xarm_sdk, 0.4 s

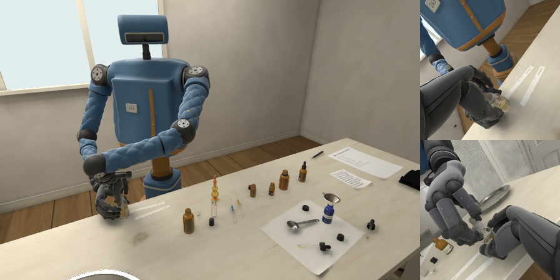R 457 78 946, 1 95 -30, 100 0 0, 35, tips 18 19 124, 26 70 125, 6 71 125, -14 68 121. L 455 86 992, 0 0 -100, 92 39 0, 50, tips 17 -13 123, 27 -80 125, 6 -80 124, -13 -40 66. Camera 1040 618 1537, -87 -27 -40, -29 96 -1
right.set_servo_cartesian([457.1, 78.1, 946.3, 179.1, -72.3, 90.6])
right.set_gripper_position(314)
right.move_thumb(18.1, 18.7, 124.0)
right.move_index(25.6, 70.2, 125.0)
right.move_middle(5.6, 71.1, 124.6)
right.move_ring(-14.5, 68.1, 121.2)
left.set_servo_cartesian([454.5, 85.9, 992.3, -180.0, -0.1, 113.2])
left.set_gripper_position(444)
left.move_thumb(16.9, -13.3, 123.3)
left.move_index(26.5, -79.5, 124.8)
left.move_middle(5.6, -80.3, 124.3)
left.move_ring(-13.1, -40.4, 66.4)

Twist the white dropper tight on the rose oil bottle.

right.set_servo_cartesian([457.1, 77.9, 945.5, 179.3, -72.3, 90.4])
right.set_gripper_position(481)
right.move_thumb(17.1, 8.0, 123.0)
right.move_index(26.8, 83.1, 125.0)
right.move_middle(5.6, 84.2, 124.6)
right.move_ring(-15.6, 80.6, 121.3)
left.set_servo_cartesian([454.4, 85.7, 992.3, -180.0, -0.1, 113.2])
left.move_thumb(16.9, -12.6, 123.3)
left.move_middle(5.6, -80.4, 124.2)
left.move_ring(-13.3, -40.5, 65.9)
